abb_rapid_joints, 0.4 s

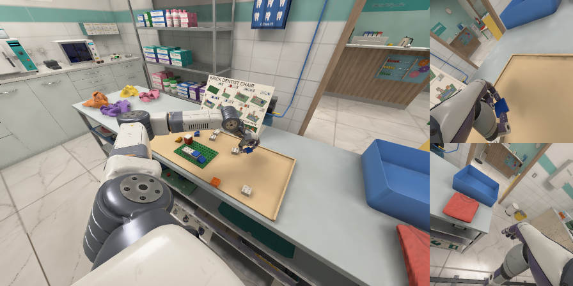R joints -50 79 98 115 94 -100 15, 350 -486 308, 0 0 -100, 100 0 0, 96, tips 15 -12 123, 21 106 124, 4 106 125, -13 107 122, -28 104 102. L joints 56 76 -60 108 70 -54 20, 543 373 51, 1 0 -100, -97 24 -1, 15, tips 17 -26 107, 17 -69 107, 6 -44 67, -10 -40 59, -21 -39 53. Torso joints 655. Base. Head 52 39. Camera 102 67 517, 48 61 -63, 78 -62 0
T_ROB_R: MoveAbsJ [-50.1,79.4,98.3,115.2,94.4,-100.3,14.9], vmax, fine, tool0;
T_ROB_R: g_MoveTo 96.0;
T_ROB_R: Set_thumb [14.9,-12.0,123.1];
T_ROB_R: Set_index [21.1,105.6,124.2];
T_ROB_R: Set_middle [3.9,106.3,125.3];
T_ROB_R: Set_ring [-12.6,106.7,121.6];
T_ROB_R: Set_little [-28.1,104.4,102.2];
T_ROB_L: MoveAbsJ [56.4,76.4,-60.0,107.9,70.0,-54.1,19.6], vmax, fine, tool0;
T_ROB_L: g_MoveTo 14.8;
T_ROB_L: Set_thumb [17.2,-26.5,106.8];
T_ROB_L: Set_index [17.1,-68.6,107.2];
T_ROB_L: Set_middle [6.1,-43.9,66.7];
T_ROB_L: Set_ring [-9.5,-40.1,58.8];
T_ROB_L: Set_little [-20.9,-39.2,53.4];
Set_torso [654.6];
Set_base [0.0,0.0,0.0];
Set_head [51.6,39.1];

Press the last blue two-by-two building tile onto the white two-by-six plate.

T_ROB_R: MoveAbsJ [-50.0,79.3,98.3,115.2,94.4,-100.3,14.9], vmax, fine, tool0;
T_ROB_L: MoveAbsJ [56.5,76.7,-59.7,108.0,70.6,-54.4,19.5], vmax, fine, tool0;
T_ROB_L: g_MoveTo 0.0;
T_ROB_L: Set_thumb [18.1,-40.4,100.9];
T_ROB_L: Set_index [19.2,-55.4,101.4];
T_ROB_L: Set_middle [6.1,-43.9,63.2];
T_ROB_L: Set_ring [-10.0,-40.6,57.2];
T_ROB_L: Set_little [-21.0,-40.2,52.0];
Set_base [0.0,-0.1,0.0];
